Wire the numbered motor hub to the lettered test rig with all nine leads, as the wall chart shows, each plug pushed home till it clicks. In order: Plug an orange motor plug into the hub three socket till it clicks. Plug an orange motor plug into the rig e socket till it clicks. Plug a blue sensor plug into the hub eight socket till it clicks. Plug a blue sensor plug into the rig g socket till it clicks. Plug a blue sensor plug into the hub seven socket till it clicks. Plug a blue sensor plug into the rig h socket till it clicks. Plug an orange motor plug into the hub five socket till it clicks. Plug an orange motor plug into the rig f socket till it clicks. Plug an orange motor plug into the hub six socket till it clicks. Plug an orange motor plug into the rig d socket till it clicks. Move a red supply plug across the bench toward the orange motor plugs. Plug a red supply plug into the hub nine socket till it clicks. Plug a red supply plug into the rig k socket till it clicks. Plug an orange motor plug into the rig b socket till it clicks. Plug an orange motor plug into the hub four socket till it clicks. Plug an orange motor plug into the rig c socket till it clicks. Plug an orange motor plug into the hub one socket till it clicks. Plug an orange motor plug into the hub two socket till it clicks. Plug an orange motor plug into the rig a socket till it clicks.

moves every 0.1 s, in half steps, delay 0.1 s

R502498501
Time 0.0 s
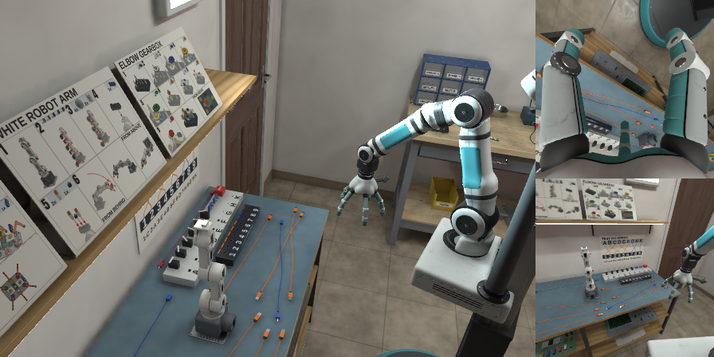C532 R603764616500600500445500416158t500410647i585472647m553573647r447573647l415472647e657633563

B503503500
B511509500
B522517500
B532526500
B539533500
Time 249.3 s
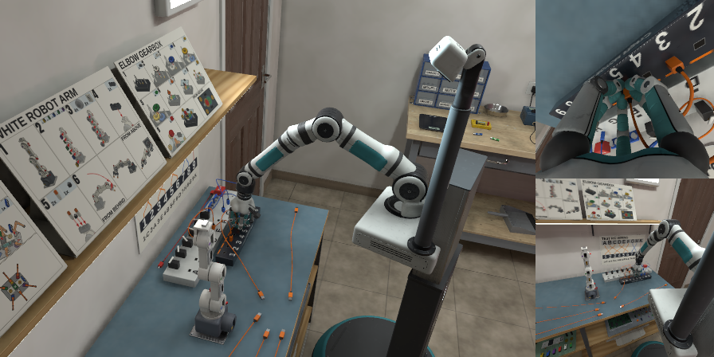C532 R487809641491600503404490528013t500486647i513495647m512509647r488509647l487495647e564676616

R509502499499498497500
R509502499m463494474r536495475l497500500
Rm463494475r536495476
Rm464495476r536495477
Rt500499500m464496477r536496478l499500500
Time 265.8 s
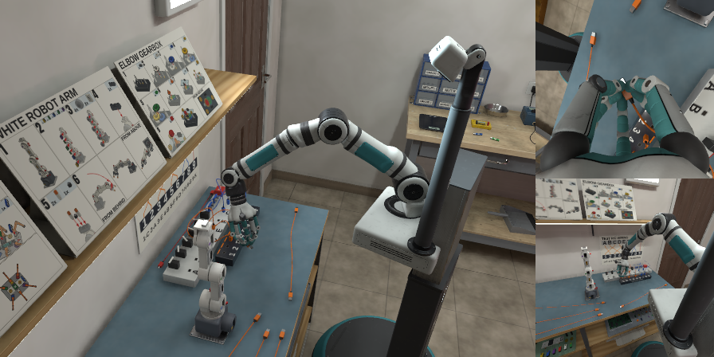C532 R494779589522592468431538562016t500487645i512496645m513511646r486511646l488496644e566666600

R468452582518486526500m493497497
R471456581517486528500t500502499l502501499
R471460581517488528500t500499501i502500501m495501499r505501499l498500501
R471466579519488529500
R471470581518486531500
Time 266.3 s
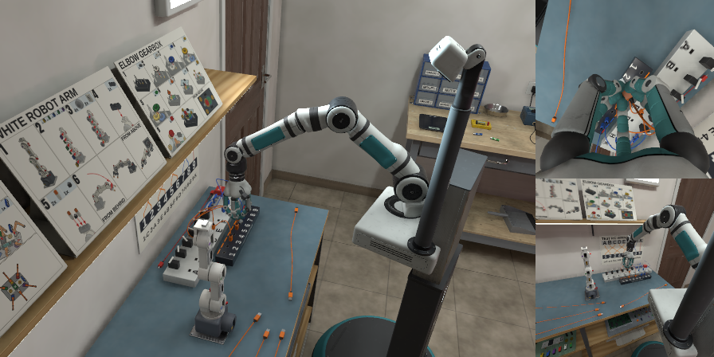C532 R485769610503599484418511557016t500487645i512496644m514511646r487511646l488496644e573659604

R469474585517486528500t500502499i497501499m492497497r507497497l502501499
R465480590518486526500
R460492592518484524500
R461506590517484524500l502500499
R464528587517484522500t500498501i502499501m495500499r505500499l499499501
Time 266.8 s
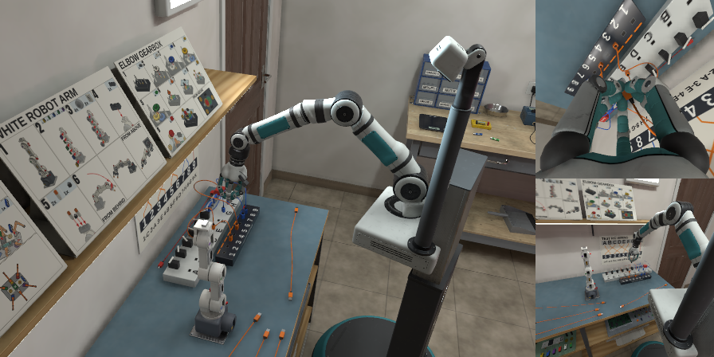C532 R474765634479598498412482543015t500488644i511497644m513511646r487511646l488497644e575658611

R469546580518484520500
R477568566516486519500
R484582552514488518500t500502499i498501499m493497497r508497497l502501499
R493594534513490516500i497501498
R498598523511492511500
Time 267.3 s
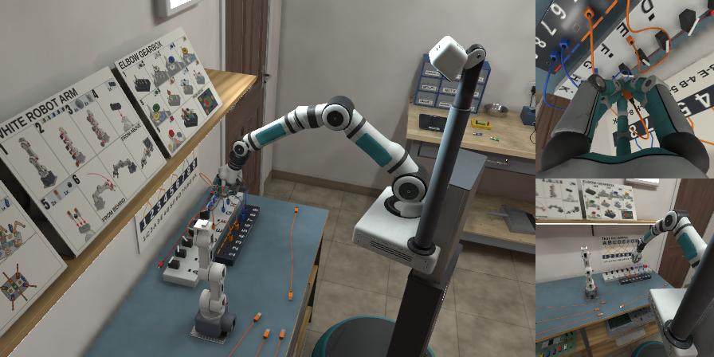C532 R466784654461592509412460526015t500487645i511496644m513511646r487511646l488496644e569669618

R502592511506496507500
R502580505502498505500t500500501i501500501m494500499r506500499l499500501
R504560501t500502499i498501499m492497497r508497497l502501499
R504540500501500503500
R504518500m491496496l503501498
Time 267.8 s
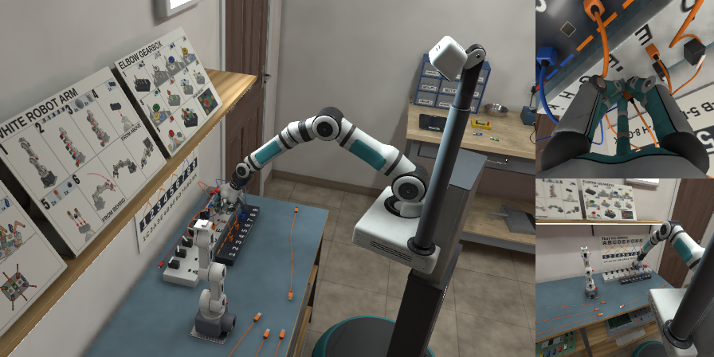C532 R465803655458590511413456523014t500488645i511497644m513511646r487511646l489497644e564679621

Rt500502499i497500499
hold
hold
hold
hold
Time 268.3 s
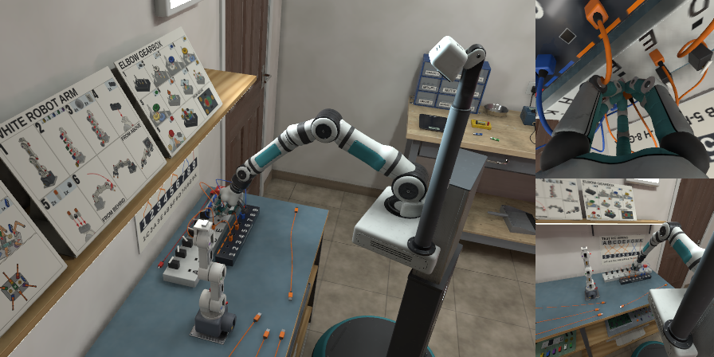C532 R466804655458590511413456523014t500489644i510497644m513510646r487510646l489497643e564680621

R501510496500504500500
R500518494500506500500
R498516495
R497506501502502501500
R499502504
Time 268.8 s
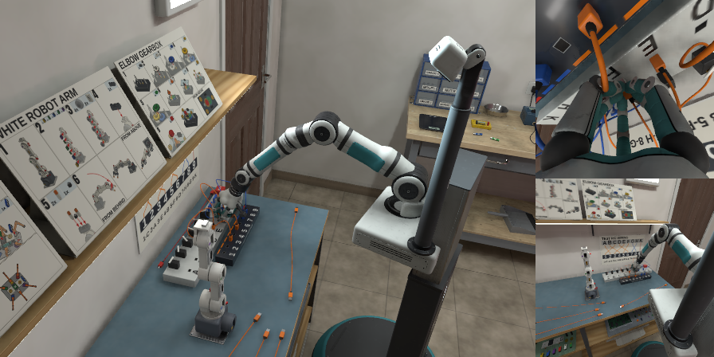C532 R465808655458590513414456525014t500489644i510497644m513510646r487510646l489497643e562682621

R498502506
R498502506
R498502506
R499502504
R499502504
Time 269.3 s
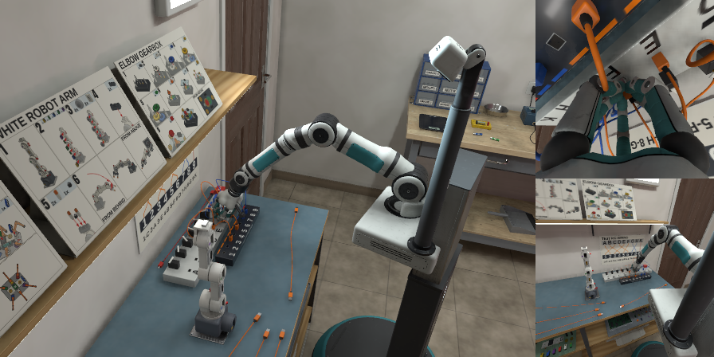C532 R463809656458590513414456525014t500489644i510497644m513510646r487510646l489497643e561684621

R499502502
R501502498
R501502496
hold
R504504500m492497497
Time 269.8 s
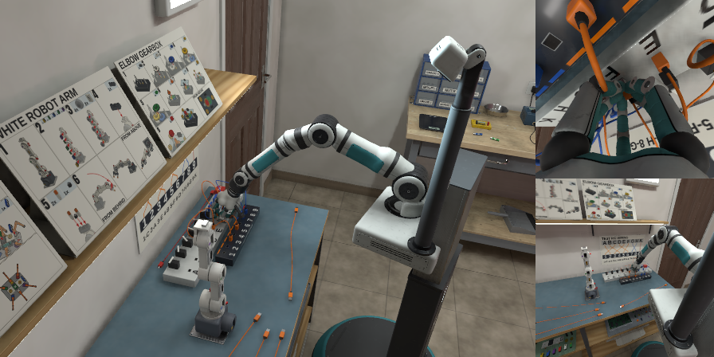C532 R463809656458590513414456525014t500489644i510497644m513510646r487510646l489497643e561685621

R506506500498500499500
R506502500498500495500
R509500499496500488500
R510500497495500481500
R509500499493500478500
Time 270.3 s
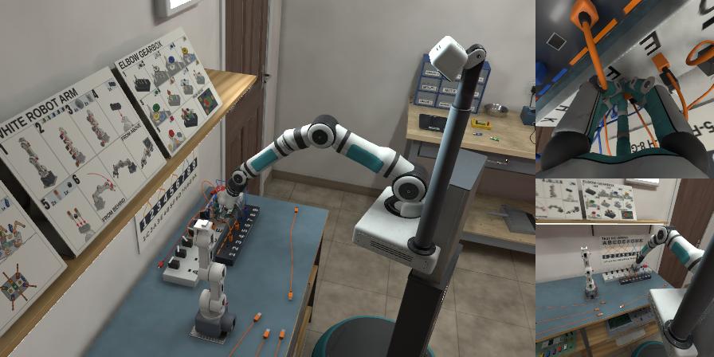C532 R464809655467594510410465526014t500489644i510497644m513510646r487511646l489497643e561686621

R509500499492500476500
R509498499493498478500
R506500500493494478500
R506502500493490478500
R506504502495490481500
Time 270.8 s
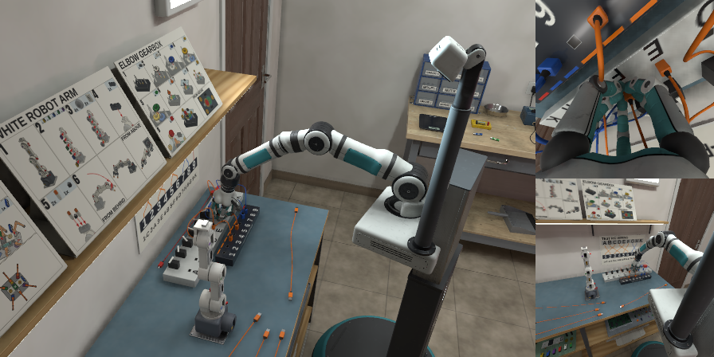C532 R465809655486599503404485523014t500489644i510497644m513510646r487511646l489497643e558695622

R504504500498496484500
R507504498499508491500
R508504497499516497500
R507502498498518499500
R505502498500516500500
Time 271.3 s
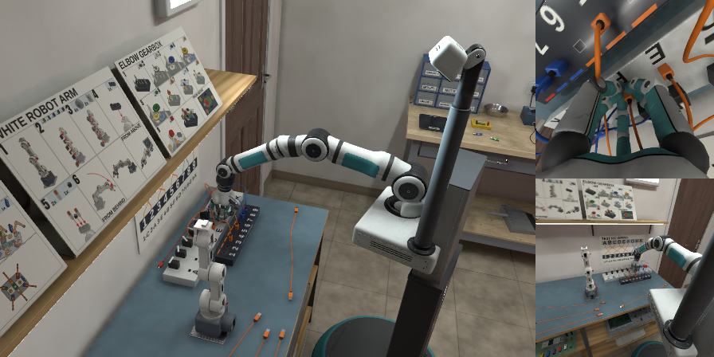C532 R466810655491600503405491531014t500489644i510497644m513510646r487511646l489497643e557700622

R504500500500502500500
R504500501501488498500
hold
R504500501498496499500
hold
